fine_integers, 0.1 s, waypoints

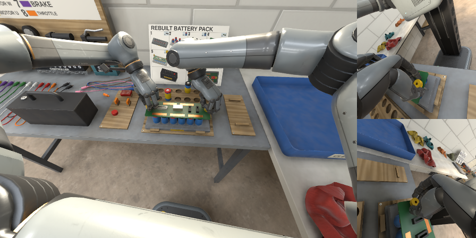R 509 -47 107, 0 0 -100, -58 -81 0, 20, tips 16 29 124, 25 65 125, 6 65 125, -13 40 66. L 482 196 106, -1 -1 -100, 59 81 -1, 20, tips 17 -26 124, 25 -63 126, 6 -63 125, -13 -40 67. Base. Head 9 52. Camera 123 12 496, 61 10 -78, 16 -99 0
50877,-4701,10708,29873,-9587,-7,2020,1639,2855,12408,2517,6532,12471,560,6517,12509,-1311,4021,6643,48192,19621,10634,-9717,-29832,166,2034,1694,-2623,12363,2491,-6281,12577,560,-6331,12536,-1309,-4011,6668,0,0,0,1579,9005

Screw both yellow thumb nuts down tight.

50909,-4898,10508,27216,-15692,-58,449,1744,3751,12208,2531,6262,12443,560,6196,12354,-1330,3983,6592,48263,19533,10653,-15750,-27109,162,348,1746,-3573,12113,2442,-5738,12308,560,-5910,12282,-1329,-4002,6507,-3,2,10,1480,8984
